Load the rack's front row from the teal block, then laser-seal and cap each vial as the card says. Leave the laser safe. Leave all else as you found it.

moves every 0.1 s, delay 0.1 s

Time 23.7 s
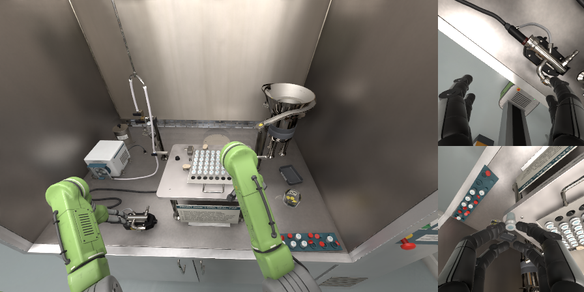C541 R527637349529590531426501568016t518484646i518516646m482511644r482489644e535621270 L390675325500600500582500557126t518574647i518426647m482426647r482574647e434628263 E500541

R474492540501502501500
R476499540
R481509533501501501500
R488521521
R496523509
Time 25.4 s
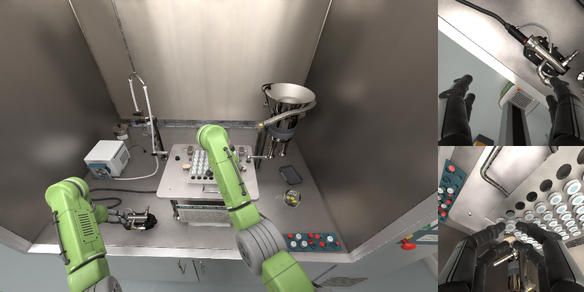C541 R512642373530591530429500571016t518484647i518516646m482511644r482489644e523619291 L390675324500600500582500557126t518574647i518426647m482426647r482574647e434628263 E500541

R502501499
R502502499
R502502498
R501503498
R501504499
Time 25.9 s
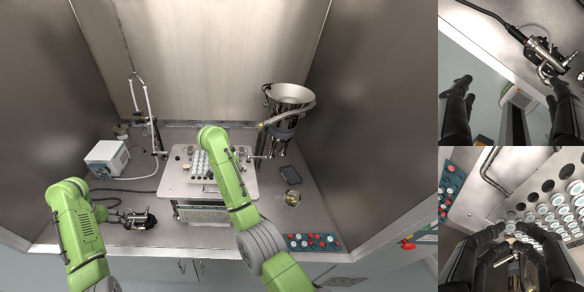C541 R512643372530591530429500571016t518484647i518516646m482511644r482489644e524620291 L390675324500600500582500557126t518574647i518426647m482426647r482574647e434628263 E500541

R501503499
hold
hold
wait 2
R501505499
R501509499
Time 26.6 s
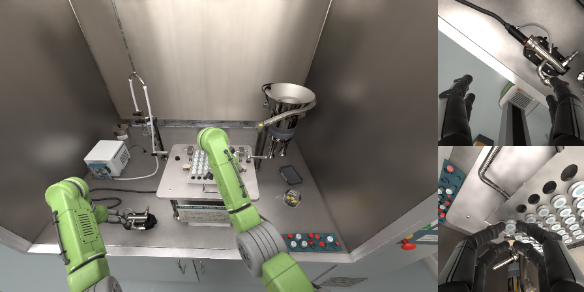C541 R512644373530591530429500571016t518484647i518516646m482511644r482489644e524621291 L390675324500600500582500557126t518574647i518426647m482426647r482574647e434628263 E500541

R501508499
R501504499
hold
R501500499
hold
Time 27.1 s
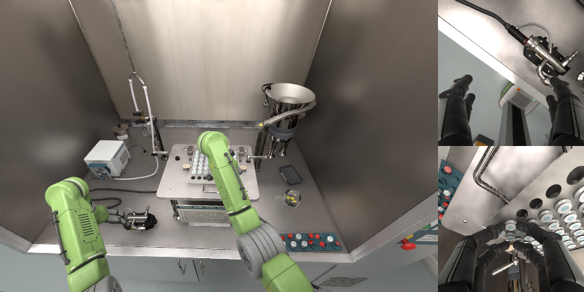C541 R512648373530591530430500571016t518484646i518516646m482511644r482489644e524623290 L390675324500600500582499557126t518574647i518426647m482426647r482574647e434628263 E500541

hold
Rt500503499i500497499
R501500499t500501500i500499500
Rt500499500i500501500m500501500r500499500
R501499499t500498500m500502500r500498500
R501496499t500498500i500502500m500503500r500497500
R503492497t500497500i500503500m500503500r500497500
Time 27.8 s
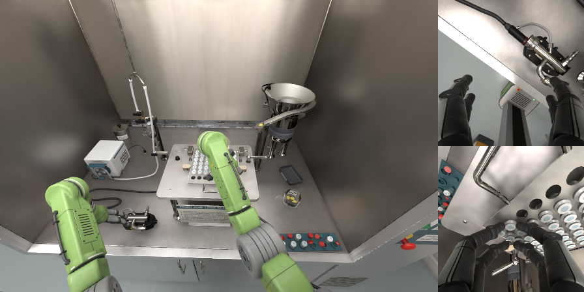C541 R512647373530591530429500571019t518482647i518517646m482512644r482488644e524622290 L390675324500600500582500557126t518574647i518426647m482426647r482574647e434628263 E500541

R510484487500502500500t500495500i500505500m500506501r500494501
R517478475500504500500m500507501r500493501
R524484465500506500500m500507502r500493502
R529495459500508500500i500502500m500505501r500495501
R532503457499509500500m500504501r500496501
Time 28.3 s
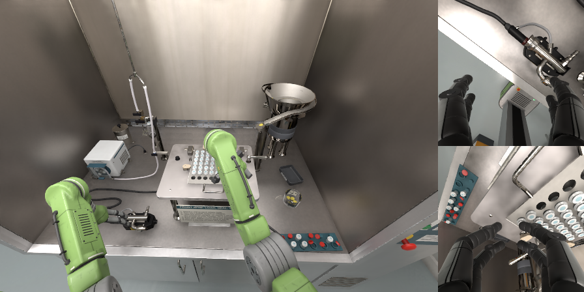C541 R522640359532590529435499576029t518477647i518522646m482520646r482480646e530622280 L390675324501600500582499557126t518574647i518426647m482426647r482574647e434628263 E500541

R533508459499510499500
R533514462499511499500
R533519465499511500500
R533525469499511500500
R533531474499511499500
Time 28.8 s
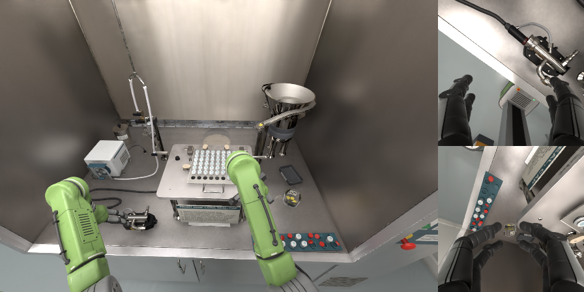C541 R539649339536591522450498587029t518477647i518522646m482522646r482478646e540629262 L390675325501600500582499557126t518574647i518426647m482426647r482574647e434628263 E500541

R532537479499511499500
R530541484499511500500
R528543489499510500500
R526544493499510499500
R523544495500509499500
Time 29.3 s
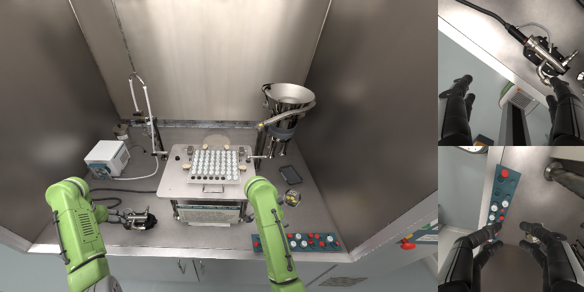C541 R554671332540591513468500595029t518477647i518522646m482522646r482478646e544644254 L390675325500600500582500557126t518574647i518426647m482426647r482574647e433628263 E500541

R521544496500508500500
R515542497501506500500
R509538498501503500500
R504523498
R501508499
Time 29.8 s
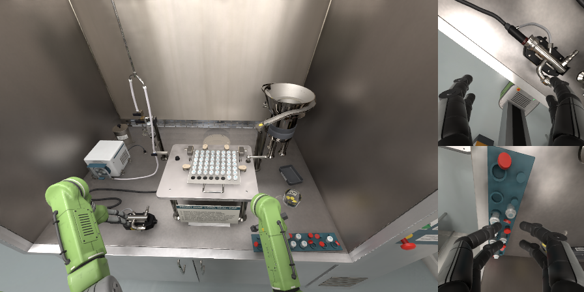C541 R561692330541591509477500597029t518477647i518523646m482522646r482478646e546651250 L390675325500600500582500557126t518574647i518426647m482426647r482574647e433628263 E500541

R500501499
R500500499500500500500
hold
hold
R500508500
R500516500
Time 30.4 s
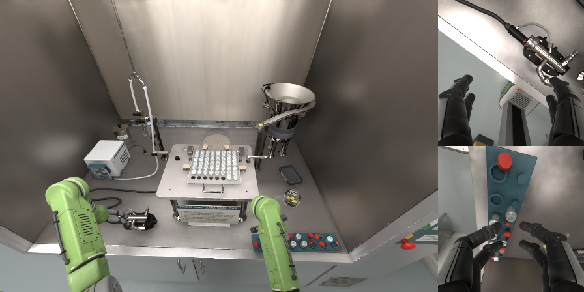C541 R561692330541591510477500597029t518477647i518523646m482522646r482478646e546651249 L390675325500600500582500557126t518574647i518426647m482426647r482574647e433628263 E500541

R500513500
R500507499
R500503499
R500501499
hold
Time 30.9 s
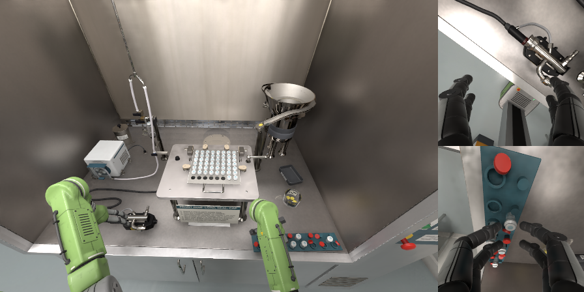C541 R561698331541591509477500597029t518477647i518523646m482522646r482478646e546652249 L390675325500600500582500557126t518574647i518426647m482426647r482574647e434628263 E500541

hold
Rt500503500i500498500m500498500r500502500
Rt500509500i500492500m500492500r500508500
Rt500511500i500489500m500489500r500511500
Rt500503499i500495499m500495499r500505499
Rt500502498i500495498m500496498r500504498
Rt500506498i500493498m500495499r500505499
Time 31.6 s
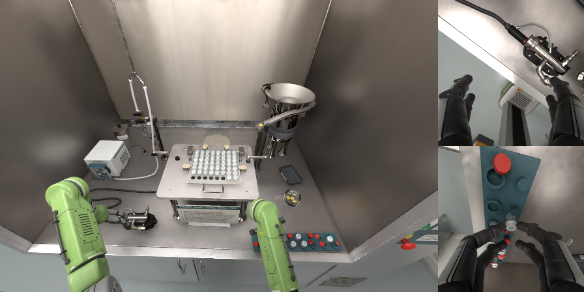C541 R561698331541591509477500597017t518484647i518517647m482514646r482486646e546652249 L390675325500600500582500557126t518574647i518426647m482426647r482574647e434628263 E500541

hold
hold
R501498499t500505499
R501494499
R500487499
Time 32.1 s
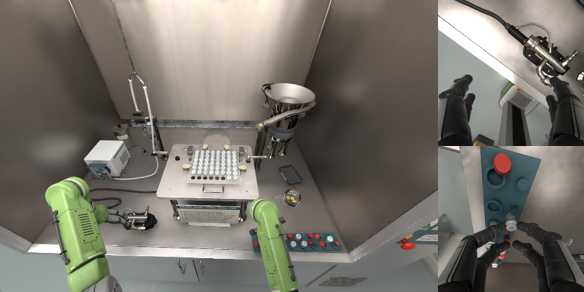C541 R561697331541591509477500597016t518485647i518517647m482509645r482491645e546652249 L390675325500600500582500557126t518574647i518426647m482426647r482574647e434628263 E500541

R498471500501500500500
R495457501501499500500
R487452504502496500500
R479454507503493499500
R475455509504492499500
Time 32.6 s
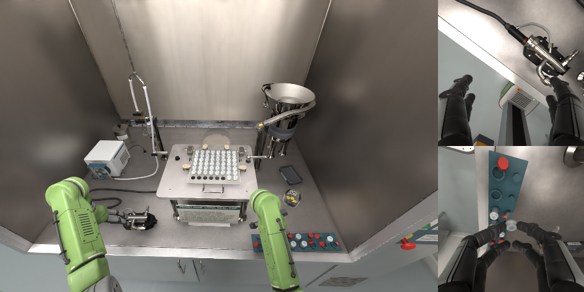C541 R557678332541590514473497596016t518485647i518517647m482509645r482491645e545648253 L390675325500600500582500557126t518574647i518426647m482426647r482574647e433628263 E500541

R474456509504493499500
R474456509504493499500
R475457509503492499500
R474459512503491499500
R472461515503491500500
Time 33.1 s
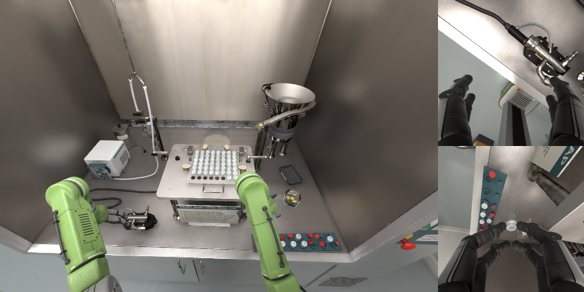C541 R542654338540588527459491591016t518485647i518517647m482509645r482491645e540638260 L390675325500600500582500557126t518574647i518426647m482426647r482574647e434628263 E500541

R470464518501491500500
R469467522500491500500
R468473526499491500500
R466478530498490500500
R466483533497490500500
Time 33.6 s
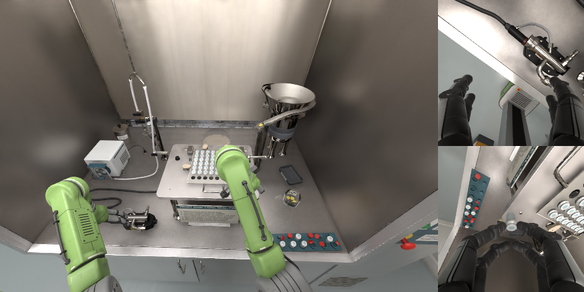C541 R525637351536588533444492582016t518485647i518517647m482509645r482491645e530624275 L390675325500600500582500557126t518574647i518426647m482426647r482574647e434628263 E500541

R467489535496490500500
R468495537496491500500
R470502535496492501500
R479514526497493501500
R489523514499495501500
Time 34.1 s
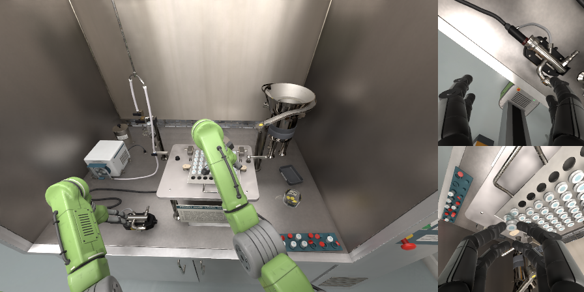C541 R507634370531590530432500573016t518485647i518517647m482509645r482491645e519617293 L390675324500600500582500557126t518574647i518426647m482426647r482574647e434628263 E500541

R497519505500498501500
R501510500
R502504498
hold
hold
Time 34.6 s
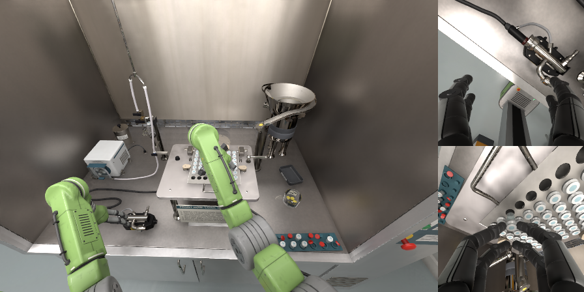C541 R505642373530591530430500571016t518485647i518517647m482509645r482491645e519620294 L390675324500600500582500557126t518574647i518426647m482426647r482574647e434628263 E500541

hold
hold
hold
hold
hold
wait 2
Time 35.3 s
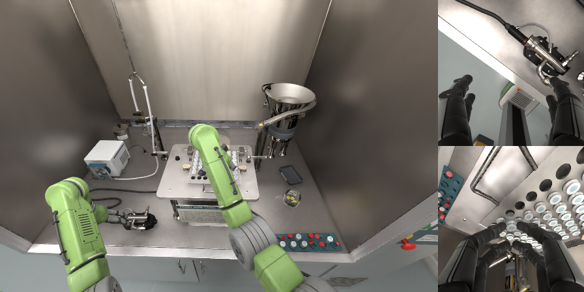C541 R505642373530591530430500571016t518485647i518517647m482509645r482491645e519620294 L390675324500600500582500557126t518574647i518426647m482426647r482574647e434628263 E500541

hold
R502500498
R502501498
R502502498
R501502498
R501504499
R501505499
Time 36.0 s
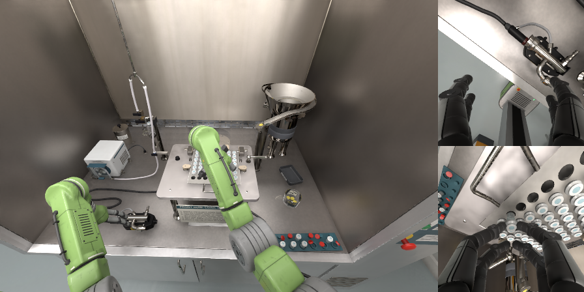C541 R506643373530591530429500571016t518485647i518517647m482509645r482491645e519622293 L390675324500600500582500557126t518574647i518426647m482426647r482574647e434628263 E500541

R501503499
hold
hold
R502505498
R502510498
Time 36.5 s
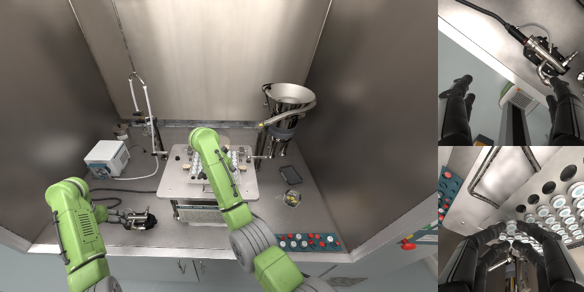C541 R506645373530591530429500571016t518485647i518517647m482509645r482491645e520623293 L390675324500600500582500557126t518574647i518426647m482426647r482574647e434628263 E500541

R502508498
R501504498
hold
R501500499
hold
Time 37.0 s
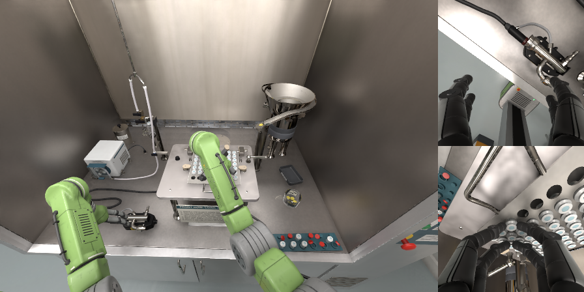C541 R506648373530591530429500571016t518485647i518517647m482509645r482491645e520624292 L390675324500600500582499557126t518574647i518426647m482426647r482574647e434628263 E500541

hold
Rt500502499i500496499
R501501499t500501500i500499500
Rt500499500i500501500m500501500r500499500
R501499499t500498500i500502500m500502500r500498500
R501497499t500497500i500503500m500503500r500497500
R503493497t500497500i500503500m500504500r500496500
R513484488500499500500t500494500i500507500m500510501r500490501
R524477476i500504500m500510501r500490501
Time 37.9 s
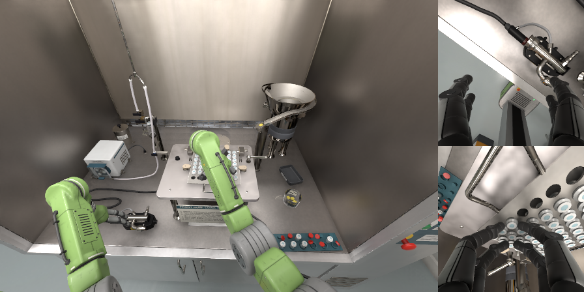C541 R506647372530591530429500571022t518482647i518519647m482512645r482488645e520624292 L390675324500600500582500557126t518574647i518426647m482426647r482574647e434628263 E500541

R534484467500499500500t500497499
R540495462500498500500i500500499r500495500
R542503461m500502500r500498500
R542508463499498499500i500499500
R542514465499498499500
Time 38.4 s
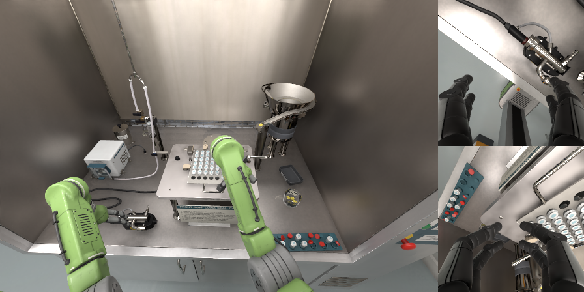C541 R525641354528590532427498568029t518478646i518523646m482522646r482478646e534630273 L390674325501600500582499557126t518574647i518426647m482426647r482574647e433628263 E500541

R541519466499498499500
R540525468499498499500
R539530471499498499500
R537535474
R535539477499499500500
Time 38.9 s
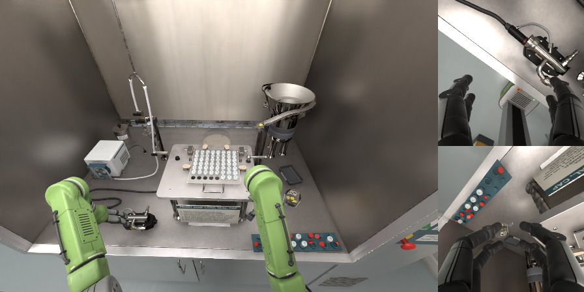C541 R544652338527590533423499564029t518478646i518522647m482522646r482478646e543641257 L390675325501600500582499557126t518574647i518426647m482426647r482574647e434628263 E500541

R532542480499498500500
R530543483500498499500
R529544484500498499500
R526544485500498500500
R519543489
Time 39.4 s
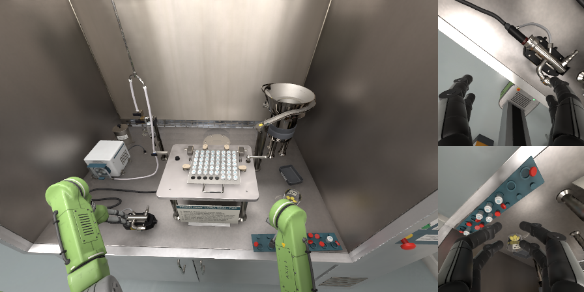C541 R563678327526591533421500561029t518478646i518522647m482522646r482478646e547652234 L390675325500600500582499557126t518574647i518426647m482426647r482574647e433628263 E500541

R512539493
R506525496
R502510498
Re499485494
Re499485495
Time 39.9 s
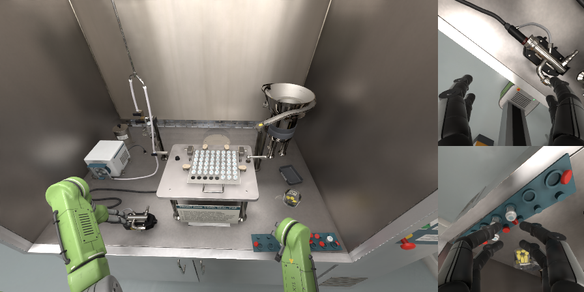C541 R567692325525591533421500561029t518478646i518522647m482522646r482478646e546652229 L390675325500600500582500557126t518574647i518426647m482426647r482574647e433628263 E500541

R500500499500499500500
hold
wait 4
R500499499
hold
hold
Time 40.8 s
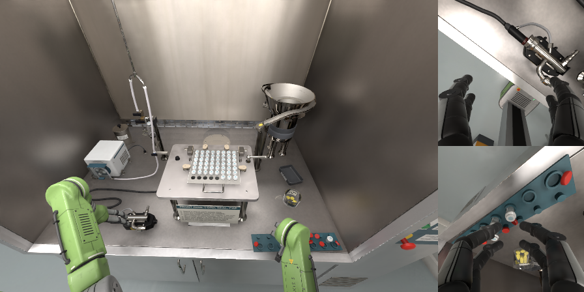C541 R567692325525591534420500560029t518478646i518522647m482522646r482478646e546652229 L390675325500600500582500557126t518574647i518426647m482426647r482574647e433628263 E500541

R500509499
R500517499501500499500
R500514499
R500507499
hold
